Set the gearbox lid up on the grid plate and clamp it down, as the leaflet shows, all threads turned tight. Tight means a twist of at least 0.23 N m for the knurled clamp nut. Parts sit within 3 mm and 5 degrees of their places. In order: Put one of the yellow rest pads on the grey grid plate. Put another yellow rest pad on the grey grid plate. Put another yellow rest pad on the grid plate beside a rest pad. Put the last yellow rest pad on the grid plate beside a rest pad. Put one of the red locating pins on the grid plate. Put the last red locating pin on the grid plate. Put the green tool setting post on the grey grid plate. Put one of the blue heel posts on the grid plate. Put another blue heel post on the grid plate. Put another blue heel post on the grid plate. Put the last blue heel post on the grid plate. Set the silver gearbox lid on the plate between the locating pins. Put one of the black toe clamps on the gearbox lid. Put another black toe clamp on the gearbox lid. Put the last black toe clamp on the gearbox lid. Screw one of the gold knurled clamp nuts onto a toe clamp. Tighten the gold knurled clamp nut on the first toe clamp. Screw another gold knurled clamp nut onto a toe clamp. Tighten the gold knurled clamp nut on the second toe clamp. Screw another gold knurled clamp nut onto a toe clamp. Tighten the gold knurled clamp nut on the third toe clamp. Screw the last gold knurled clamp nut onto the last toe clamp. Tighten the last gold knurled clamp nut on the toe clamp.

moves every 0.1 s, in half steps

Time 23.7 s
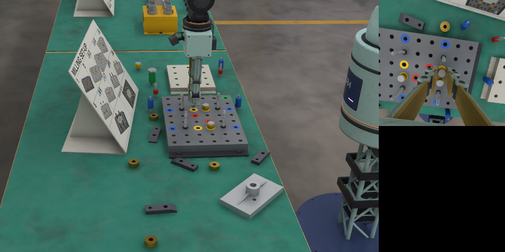C530 R508710653500600500489500599022e550515660

hold
hold
R500508500
R501514498
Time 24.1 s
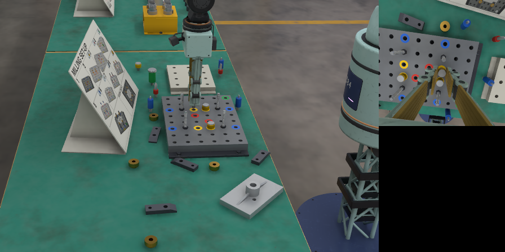C530 R508711653500600500489500599022e549516660

R501516498
R500514500
R500514500
R500516500
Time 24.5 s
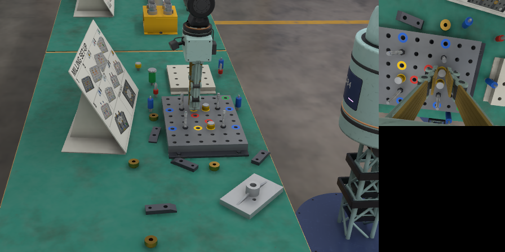C530 R508715653500600500489500599022e547518660

R500512500
R500508500
hold
hold
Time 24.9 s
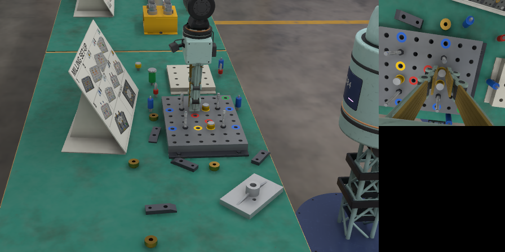C530 R508716653499600500489500599022e546520659

R500502500500500500512
hold
hold
hold
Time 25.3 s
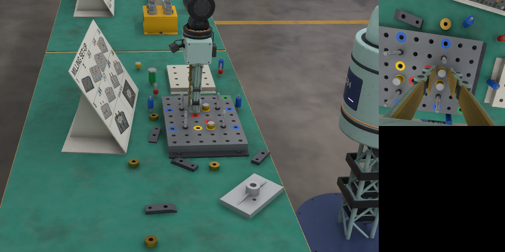C530 R508716653500600501489499599034e546520659

hold
hold
R500494500
R500484500
R499464502
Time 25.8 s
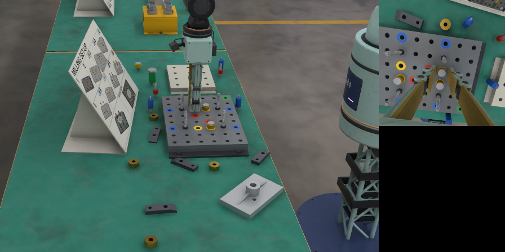C530 R508715653499600500489500599035e547519660

R498442503
R493430512499502497507
R485428526
R471438546
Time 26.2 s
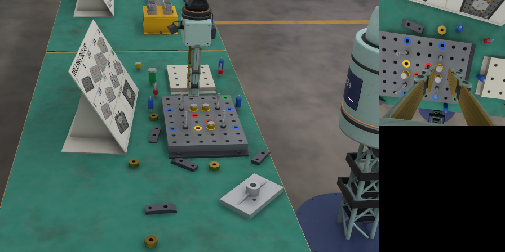C530 R507700656500600500490500599040e556508664

R462450566500502500500
R452466578
R447480587501504498500
R446492591
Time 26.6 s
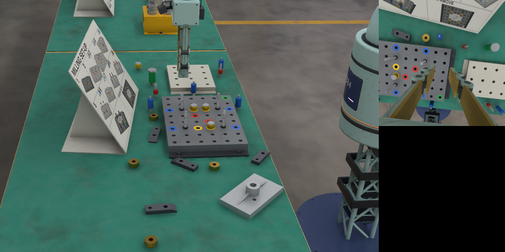C530 R497692672500600499492501600042e557506676

R446500591
R446508591
R446512591503502502500
R446516591
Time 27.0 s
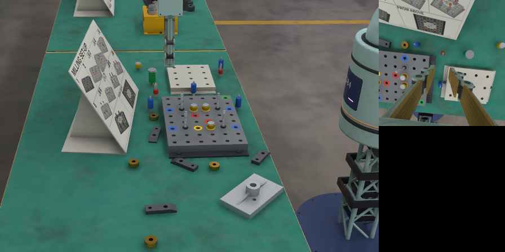C530 R485692693501600499493501600042e552511689

R447520590
R446524589
R448528588
R447530590502498504500
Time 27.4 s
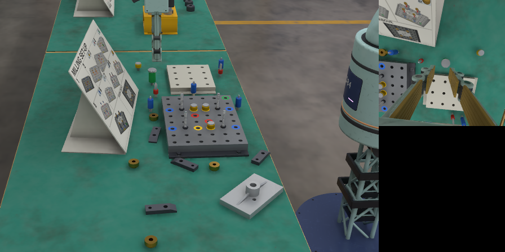C530 R473697712502600499493501600042e545521701

R446532589
R448534585502498504500
R449538586
R453538579505498503500
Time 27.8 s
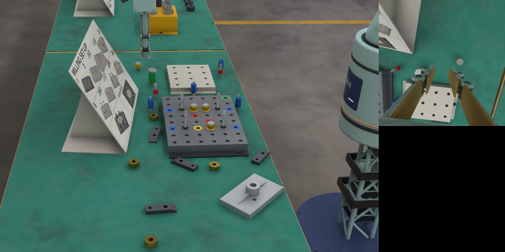C530 R462704732502600498491502600042e538533714

R458538568504496505500
R469534549
R482528531
R492516514
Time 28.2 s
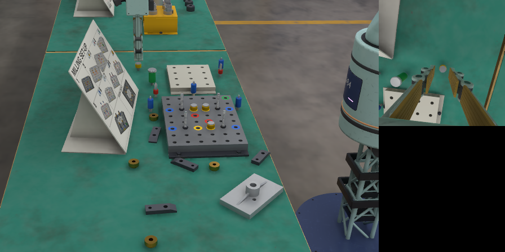C530 R455711743501600499490501599042e534543721

R497506505
hold
hold
R501508498
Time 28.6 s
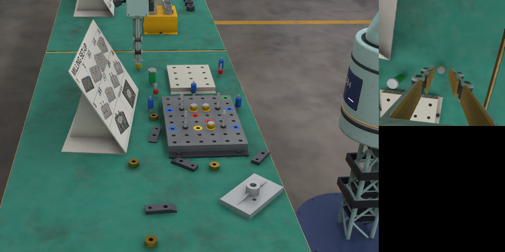C530 R455712744500600500489500599042e534543721

R502518497
R502528497
R502532497
R501528498
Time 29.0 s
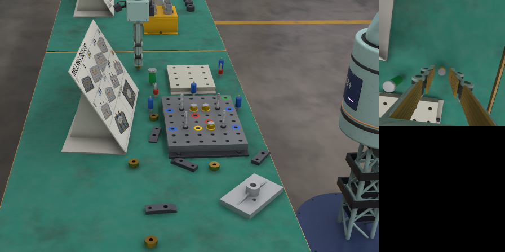C530 R455717743500600500490500599042e532546721

R500520500
R500510500
hold
hold
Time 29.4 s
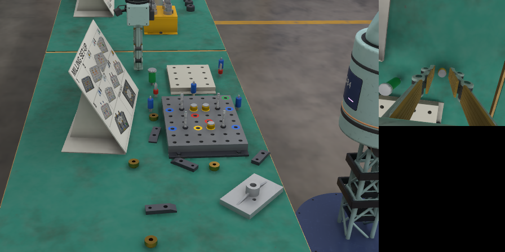C530 R455720743500600500490500599042e531548721

R500500500500500500460
R500500500500500500460
R500500500500500500460
hold
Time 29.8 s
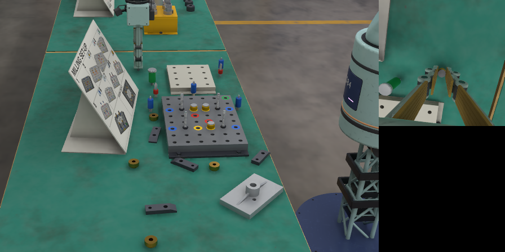C530 R455720743500600500490500599022e531548721

hold
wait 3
R500490500
R501476498
R505456491
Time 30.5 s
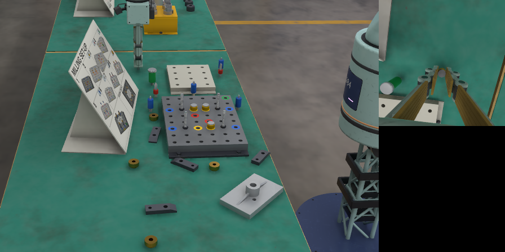C530 R455719743500600500490500599022e532546721

R509444480
R519436460
R528440440499502497500
R535448425
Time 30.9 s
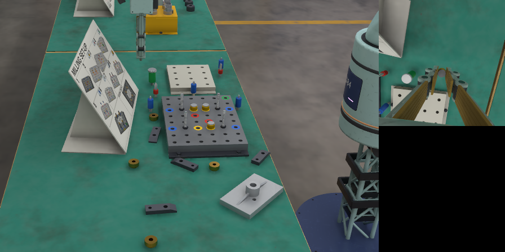C530 R459705735498600501490499600022e538534715

R539456418500504496500
R542464413
R541468410498502496500
R543474411
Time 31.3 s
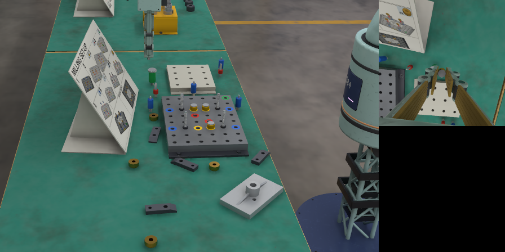C530 R467697718499600502492498600022e544522702

R544478410
R542482409498502496500
R545484408
R545486408
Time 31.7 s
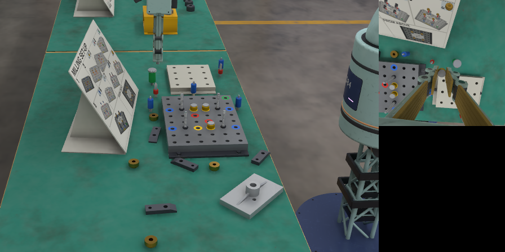C530 R478692696499600502494498600022e550514689

R543488407
R543492407
R543496407
R544498405
